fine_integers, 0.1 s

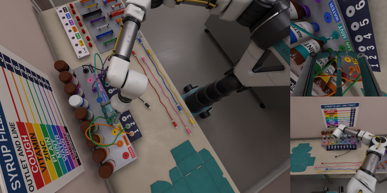R 707 -139 105, 53 8 -84, -52 82 -25, 8, tips 0 -12 199, 5 3 198, -11 9 200. Base. Camera 624 -16 784, -18 -20 -96, -88 48 7
70708,-13927,10511,-7947,24491,-1220,814,0,-1154,19893,541,278,19772,-1081,855,19961,0,0,0

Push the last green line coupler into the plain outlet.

70777,-13961,10518,-7928,24464,-1240,0,0,-273,19633,-271,-107,19466,142,-112,19456,-11,6,-1
